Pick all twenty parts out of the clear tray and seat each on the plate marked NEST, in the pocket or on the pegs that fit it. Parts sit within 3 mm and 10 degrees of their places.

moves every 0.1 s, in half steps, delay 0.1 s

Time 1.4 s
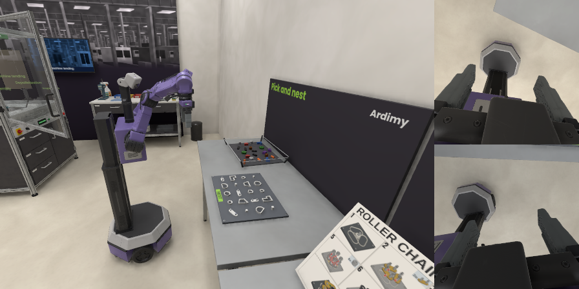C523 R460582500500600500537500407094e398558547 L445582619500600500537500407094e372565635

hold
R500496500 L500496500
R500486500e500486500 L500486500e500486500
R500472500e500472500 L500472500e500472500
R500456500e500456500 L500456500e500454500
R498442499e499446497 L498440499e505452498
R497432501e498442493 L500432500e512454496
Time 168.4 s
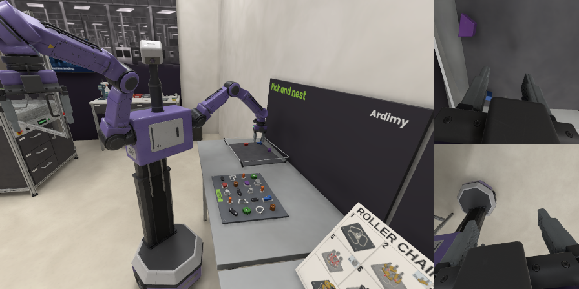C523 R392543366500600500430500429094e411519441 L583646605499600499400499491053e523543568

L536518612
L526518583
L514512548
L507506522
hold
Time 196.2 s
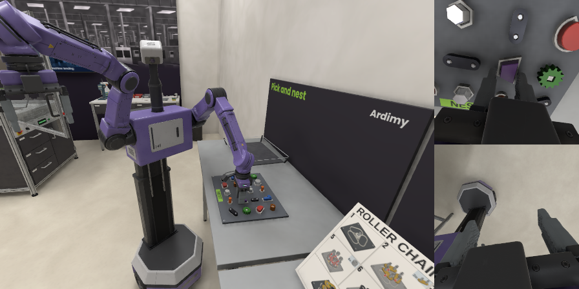C523 R392543365500600500430500429094e411519441 L531656438500600500516500401032e499544490

L501392503500500506500
L504362506498502516500
L505346508495500524540
L506346511495500530540
L506358511496500528540
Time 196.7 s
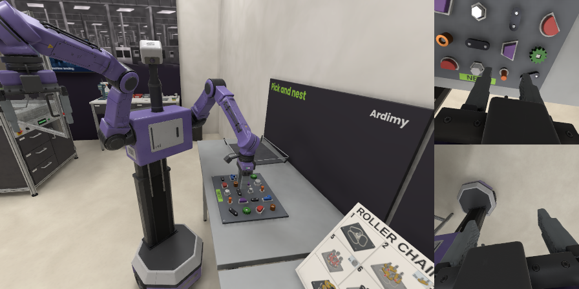C523 R392543365500600500430500429094e411519441 L531633439491600498516500401061e499534498

L505388508498502523521
L502420505
L501456503
hold
hold
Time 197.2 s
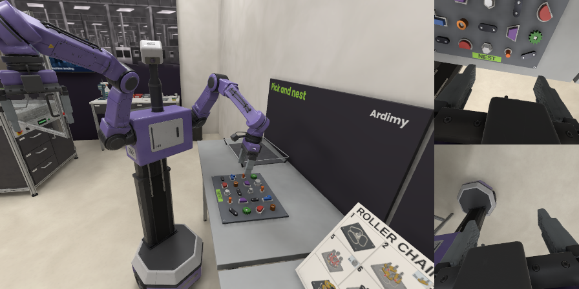C523 R392543366500600500430500429094e411519441 L532614440480598497515500401094e502529508

hold
hold
hold
hold
hold
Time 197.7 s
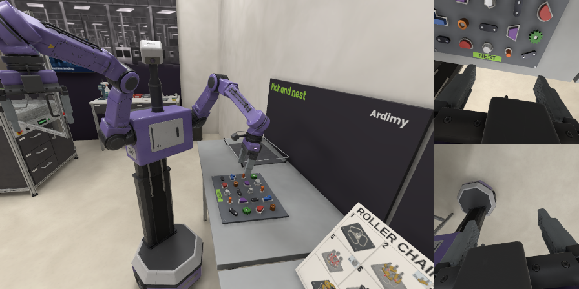C523 R392543366500600500430500429094e411519441 L532614440480598497515500401094e502529508

hold
hold
hold
hold
hold
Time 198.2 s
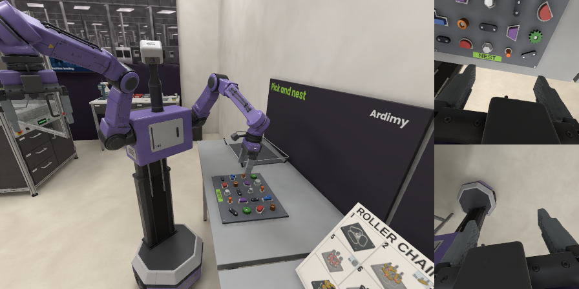C523 R392543366500600500430500429094e411519441 L532614440480598497515500401094e502529508

done
